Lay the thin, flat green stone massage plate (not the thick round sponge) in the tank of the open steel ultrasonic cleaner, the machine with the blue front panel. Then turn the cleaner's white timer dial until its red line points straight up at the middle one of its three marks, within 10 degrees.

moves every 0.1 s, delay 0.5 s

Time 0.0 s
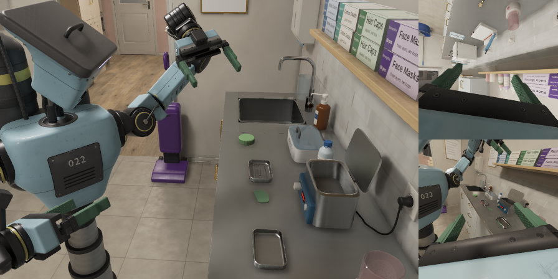C527 R441604383555508583578459452110e366655357 L506561449545550426589480541110e487572553

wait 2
L498501498499501501500
L495501494497503504500
L492501490495505506500
L490501487493507508500
L486501485490509511500
L484499484488510514500
L481497484486512517500
L479493484484512520500e511516500
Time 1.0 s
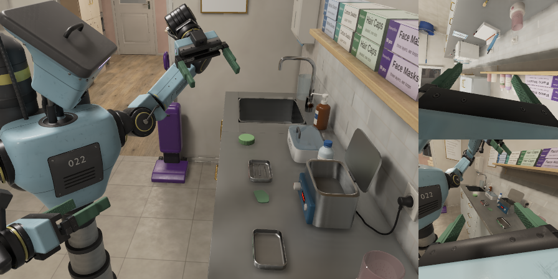C527 R441604383555508583578459452110e366655357 L504561447539549422592486538110e489573553

L479488485482513523500e510516499
L481483489481513526500
L485478493479512529500
L491473497477511532500
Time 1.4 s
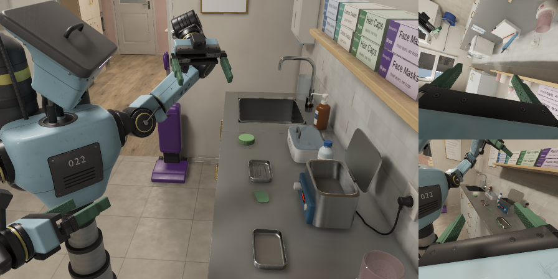C527 R441604383555508583578459452110e366655357 L497561440517540410596511524110e493578552

L498469503476511535500
L508467509476510538500
L522467514476508541500
L536470519475506543500
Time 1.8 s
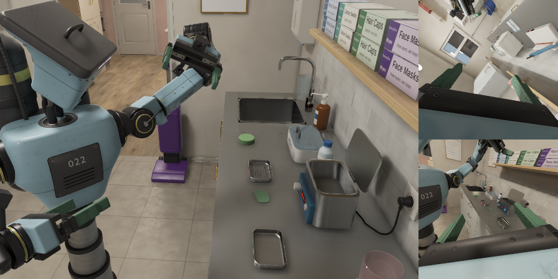C527 R441604383555508583578459452110e366656357 L488553435489514402586551497110e498587551

L548478523475504545500
L560489527476502547500
L570503530477500548500
L577518531478498549500
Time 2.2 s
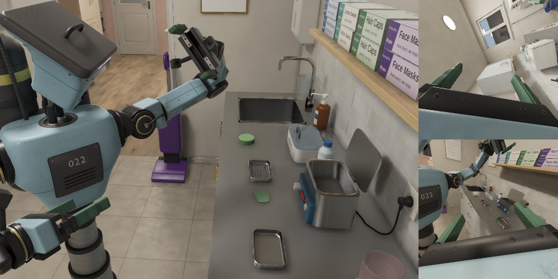C527 R441604383555508583578459452110e366656357 L492539438480469407543583463110e503599550

L579535531480496549500e497533500
L577552531482494549500e494532502
L570567531484492549500e492531503
L561580530486491549500e491531502
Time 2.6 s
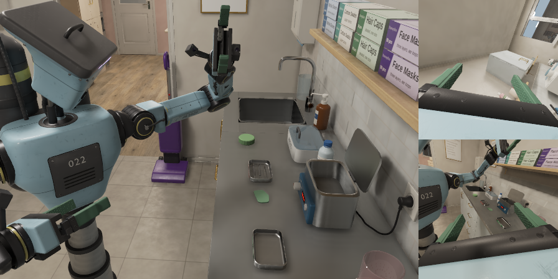C527 R441604383555508583578459452110e366656357 L517534449514435426483572433110e505614550

L549590529488490547500e489530502
L535596528490489545500e487528503
L521598527493489544500e486525503
L508598526496489542500e486523502
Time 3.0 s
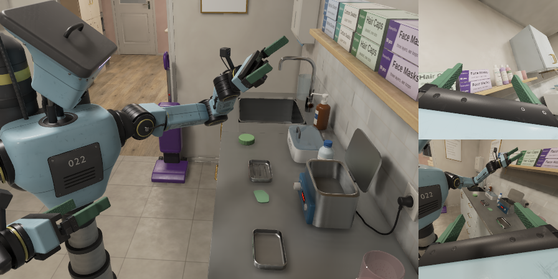C527 R441604383555508583578459452110e366655357 L550556462566448447451524416110e503629551

L498600527499488540500e484523504
L488597527502488537500e482522504
L479589527504490534500e481519503
L473578525505491531500
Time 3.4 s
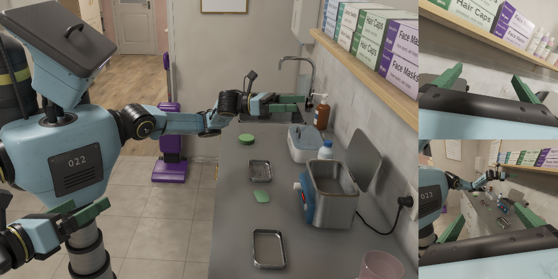C527 R441604383555508583578459452110e366655357 L566597475593498464464480409110e497642552

L475571527509493526500
L480567529513495520500e479516504
L483560530514497516500e478516504
L484548526512499513500e480512504
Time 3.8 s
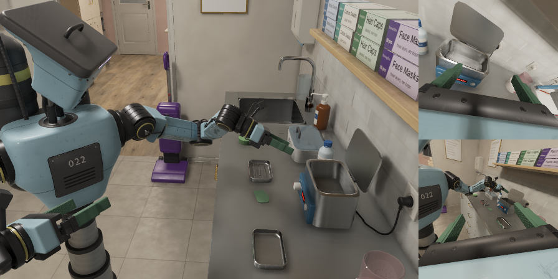C527 R441604383555508583578459452110e366655357 L562639486584550480495470405110e489653554

L485537521509499510500e483508504
L488527515507499507500e488505503
L493516509504500505500e494503501
L497506504
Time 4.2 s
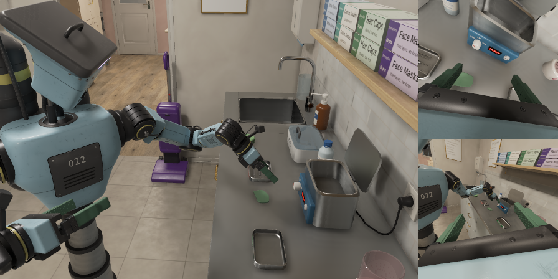C527 R441604383555508583578459452110e366656357 L552668499565576497511488401110e479660556

L499501501
hold
hold
L503508502
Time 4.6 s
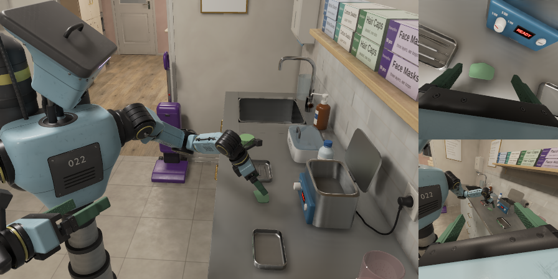C527 R441604383555508583578459452110e366655357 L547681506556583506512500401110e474663557

L506516503
L507523504501500500500
L508525504501500500484
L506520504
L504514502500501500500
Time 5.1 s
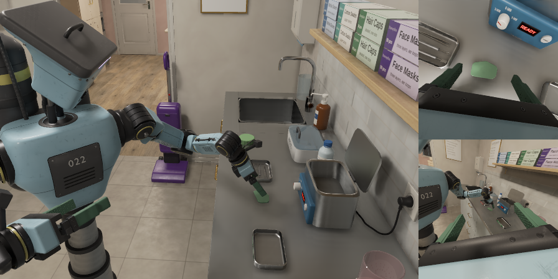C527 R441604383555508583578459452110e366655357 L547681506556583506512500401110e473663557

L502509501
L502506500
hold
hold
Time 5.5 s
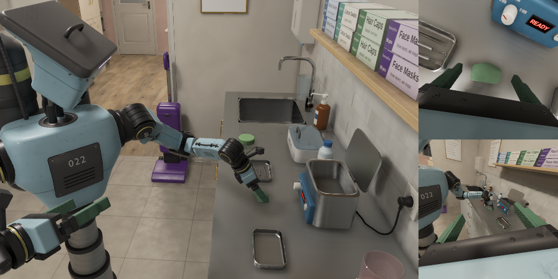C527 R441604383555508583578459452110e366655357 L550691508555583507512501401102e470665557

hold
L500501500499500500473
hold
hold
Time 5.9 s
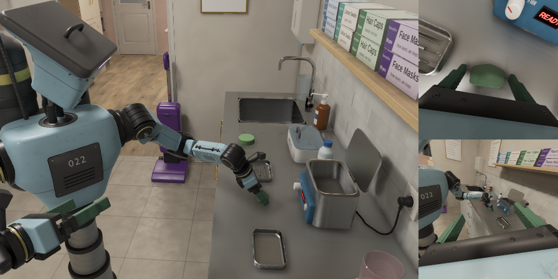C527 R441604383555508583578459452110e366655357 L551695509555583507511501401094e470666557

hold
hold
L501501499
L501495499500500500490
L503486499500501500500
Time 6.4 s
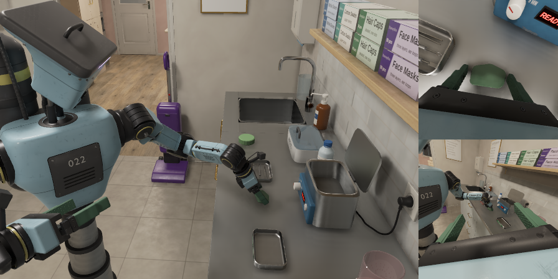C527 R441604383555508583578459452110e366655357 L551695509556583507511501401076e469666557

L505472499500502500500e513489503
L507459499500503500500e519484502
L511452498500503500500e525482500
L514450496500503500500
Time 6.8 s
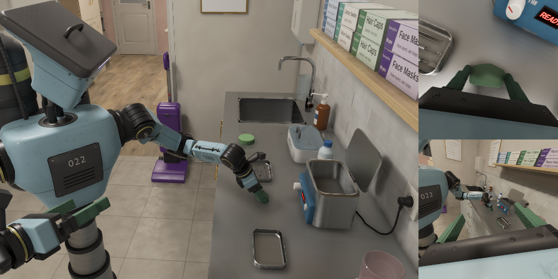C527 R441604383555508583578459452110e366656357 L551694509555583507511501401076e470666557

L518452494500504500500
L522453493500504500500
L528458491500504500500
L535465488500504500500
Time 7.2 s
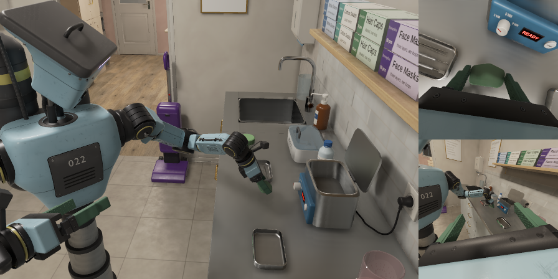C527 R441604383555508583578459452110e366655357 L554678508556583504507500400076e478660557

L542476486500505500500e529457493
L547486484500505499500
L546494484500503499500
L542499485499503499500
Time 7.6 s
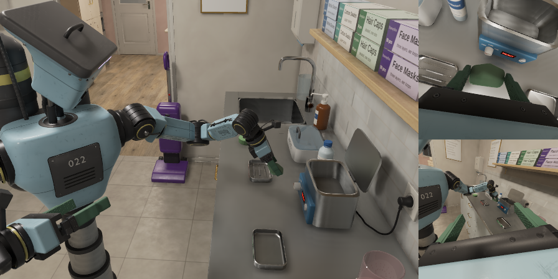C527 R441604383555508583578459452110e366656357 L564658505555583501501500400076e492648554

L538502488e513422488
L536504490e513421475
L534505489500501500500e515446463
L528507487500502500500
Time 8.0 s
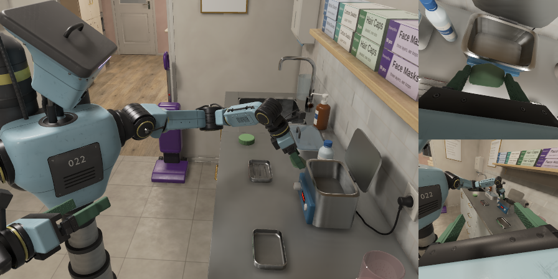C527 R441604383555508583578459452110e366655357 L583651498555583499496501400076e504627550

L521506491
L512505496499501500500
L506504498
hold
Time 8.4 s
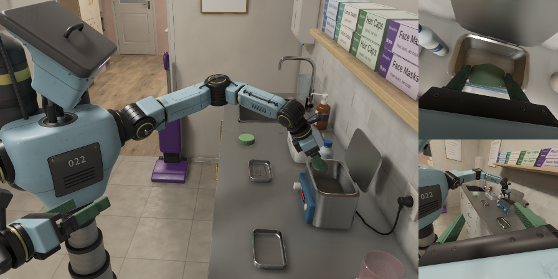C527 R441604383555508583578459452110e366655357 L599652493556583497494501400076e510597540

L501501499
hold
hold
L501509501
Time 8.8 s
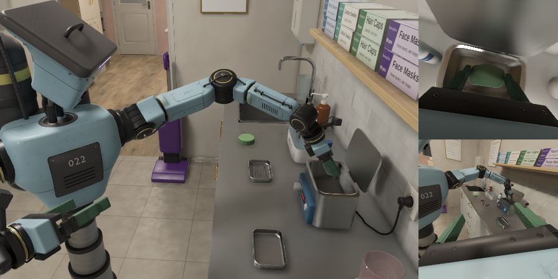C527 R441604383555508583578459452110e366655357 L606653491556583496492500400076e513594532

L502519501
L504530501
L506537501
L505537501
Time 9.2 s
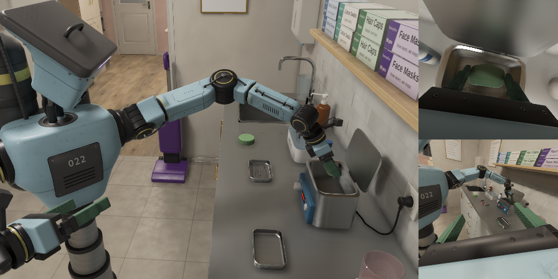C527 R441604383555508583578459452110e366655357 L606653490556583496492500400076e513594532

L504531501
L503522500
L502514500
L501509499
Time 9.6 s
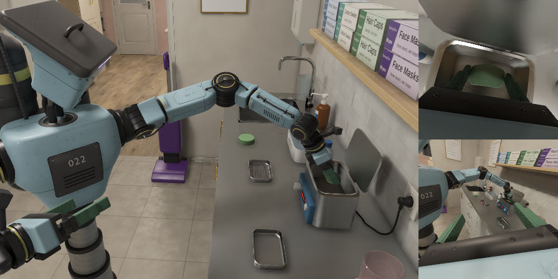C527 R441604383555508583578459452110e366655357 L608665491555583496492500400076e515597529

L501506500
hold
hold
hold
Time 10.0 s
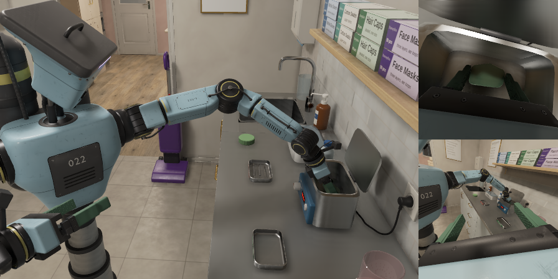C527 R441604383555508583578459452110e366655357 L609676491556583496492500400076e517601525

L500502501500500500513
hold
hold
hold
L499497502
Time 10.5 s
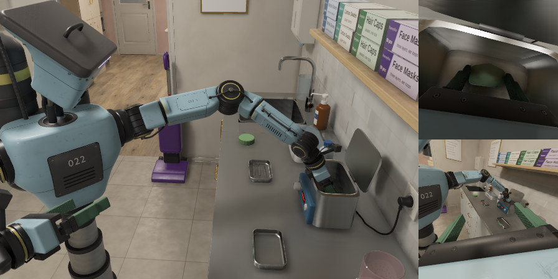C527 R441604383555508583578459452110e366655357 L609677491556583496492501400076e517601524

L497487501
L494471500
L488458500
L480455504499500501500e485497534
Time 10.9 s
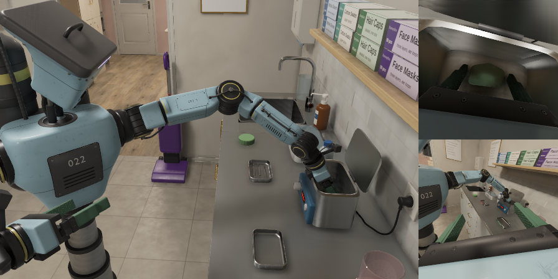C527 R441604383555508583578459452110e366655357 L609677491556583496492501400088e517601524

L472459508497500501500e481522547
L466470512495500500465
L463482514493500499500
L461492515491500499500e475579528
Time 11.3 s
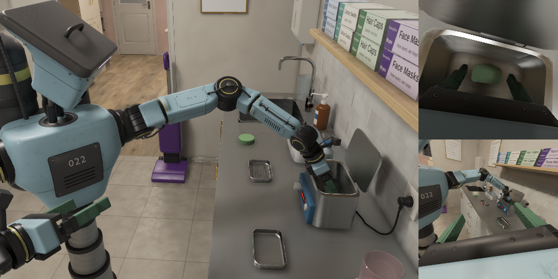C527 R441604383555508583578459452110e366655357 L606666491556583496492500400089e514597530

L459502518489500499500
L458512523487499499500
L464526521485498499500
L471538517485499500500
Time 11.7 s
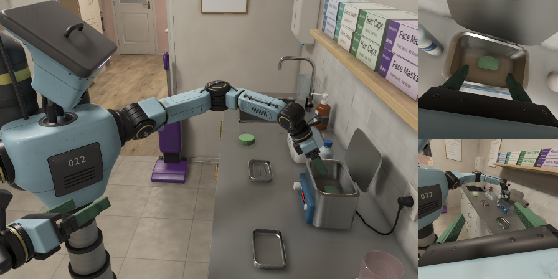C527 R441604383555508583578459452110e366655357 L592652496556582489492493401069e506616550

L481541512486499500500
L488538509488499499500
L493530506491500499500
L496521503494500500500e484512499
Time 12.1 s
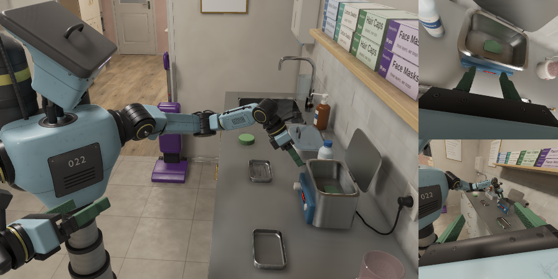C527 R441604383555508583578459452110e366655357 L575657504557578474492473404054e490649556

L498513502496500500500
L499507501
L500503500
L500501500
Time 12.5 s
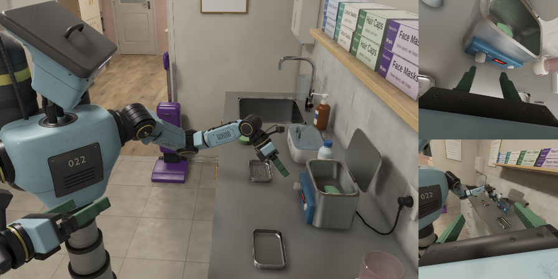C527 R441604383555508583578459452110e366655357 L569673508558571461493456410054e474665555

hold
hold
L509506499
L519513497500500500492
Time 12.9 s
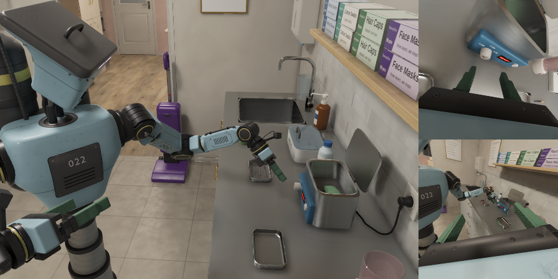C527 R441604383555508583578459452110e366656357 L568677508558570458493453412054e472666555

L525516496
L525515497
L519511498
L512506499
L506503500
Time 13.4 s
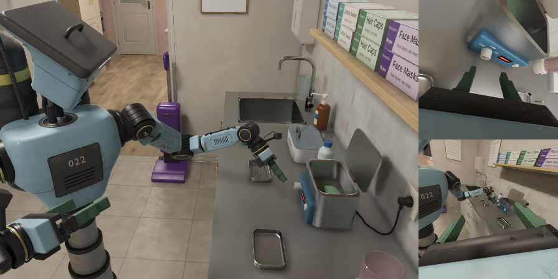C527 R441604383555508583578459452110e366656357 L571679508558570458493453412053e474666554

hold
hold
L500499500500500500476
L500500500
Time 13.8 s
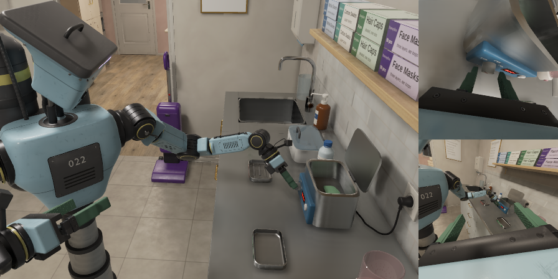C527 R441604383555508583578459452110e366656357 L580684507558570458493453412046e480665551

hold
hold
L500500500501500500500
L500501500505500500500
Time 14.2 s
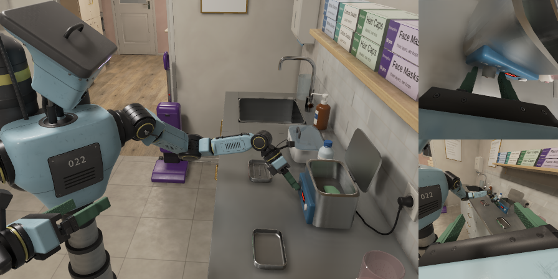C527 R441604383555508583578459452110e366656357 L581685507558570458493453412046e480665551

L500501500510500500490
L500501500515500499500
L500501501518500499500
L500501501518500499500
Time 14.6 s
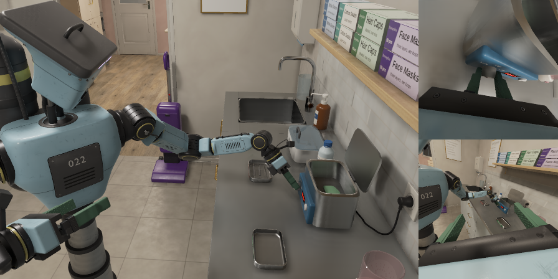C527 R441604383555508583578459452110e366656357 L581685506558570458493453412029e480665551

L500501501518500499500
L500501501519500499500
L500501500519500499500
L500501500518500499500
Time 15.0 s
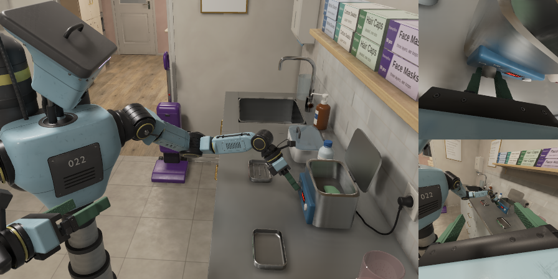C527 R441604383555508583578459452110e366656357 L581685507559575471492470405029e483661552

L500501500518500499500
L500501500518500499500
L500502500518501500500
L500502500518501500500
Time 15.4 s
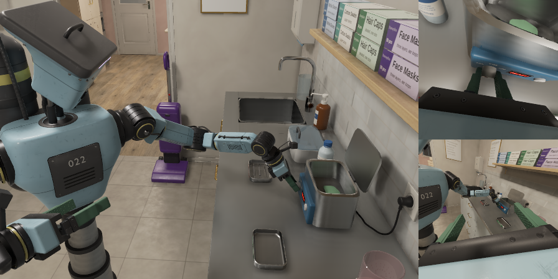C527 R441604383555508583578459452110e366656357 L581685507561579494492499400029e489655553

L500502500518500500500
L500502500515500500500
L500502500510501500500
L500502500505501500500
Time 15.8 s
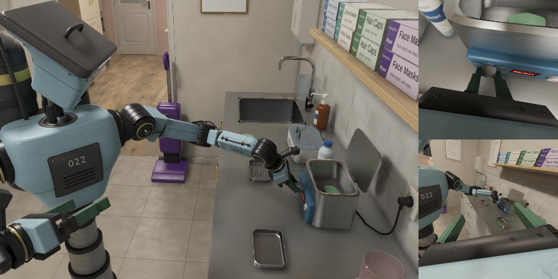C527 R441604383555508583578459452110e366656357 L581685508563576517492527404029e495648551

hold
hold
L500502500499500501521
hold
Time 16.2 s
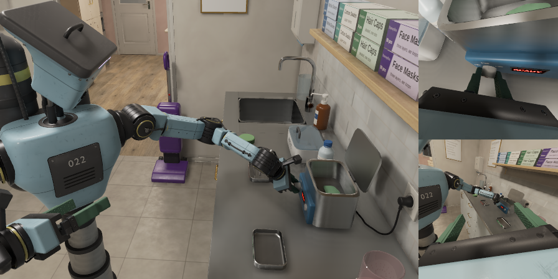C527 R441604383555508583578459452110e366656357 L581684508564568535493550414029e500644548

hold
L500500499
L498499499
L490495500499500500500
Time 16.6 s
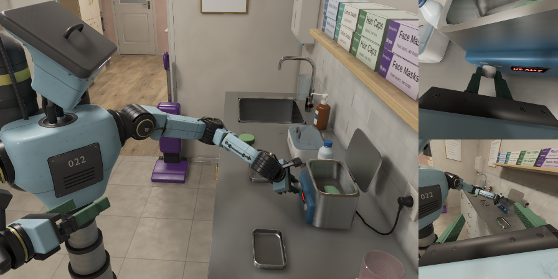C527 R441604383555508583578459452110e366656357 L581685508565567536493553415033e500644547

L480489501497500500500
L470480501493500501500
L464474501489500502500
L466473502487500501500
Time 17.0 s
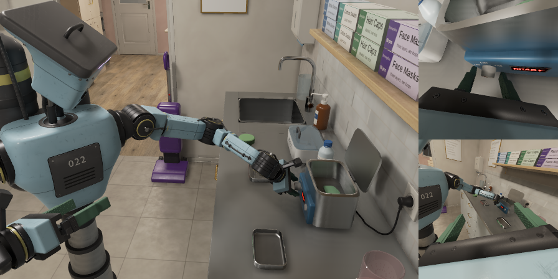C527 R441604383555508583578459452110e366656357 L581685508565567536493552415050e500644547

L472475503488500501500
L481483502492500501500
L490491501495500500500
L496496501
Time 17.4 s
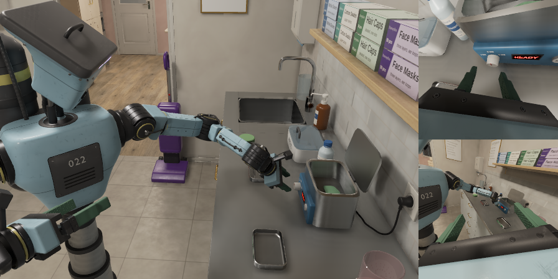C527 R441604383555508583578459452110e366656357 L569677508564572529492543410050e494644555

hold
hold
hold
hold
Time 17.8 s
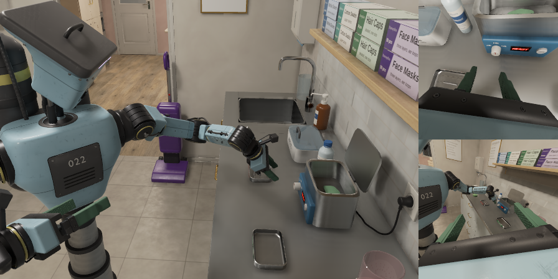C527 R441604383555508583578459452110e366656357 L560669509563575519491531405050e486650558

hold
hold
hold
hold
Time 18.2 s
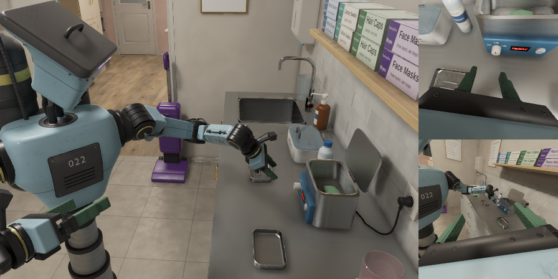C527 R441604383555508583578459452110e366656357 L560669509563575518492530405050e486651558

hold
hold
hold
hold
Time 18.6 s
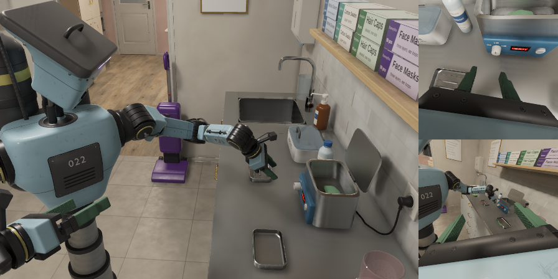C527 R441604383555508583578459452110e366656357 L560669509563575518492530405050e486651558

done
